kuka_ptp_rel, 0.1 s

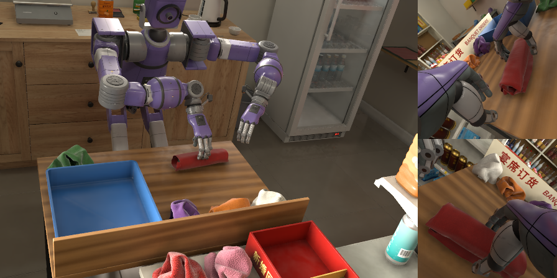R joints 116 12 -93 110 45 -90 93, 482 84 55, 0 0 -100, 100 9 0, 70, tips 15 5 124, 21 89 126, 4 89 125, -13 90 121. L joints 111 85 -86 119 99 -38 -19, 475 258 88, 13 -12 -98, -69 70 -18, 26, tips 15 -26 124, 21 -68 125, 4 -67 125, -13 -68 122. Torso joints 338. Base. Camera 1686 -533 927, -75 40 -52, 38 91 16

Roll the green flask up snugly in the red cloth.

R: PTP_REL {A1 0.11, A2 0.13, A3 0.32, A4 1.28, A5 0.24, A6 -0.99, A7 0.63}
R: GRIP(69.5)
L: GRIP(26.2)
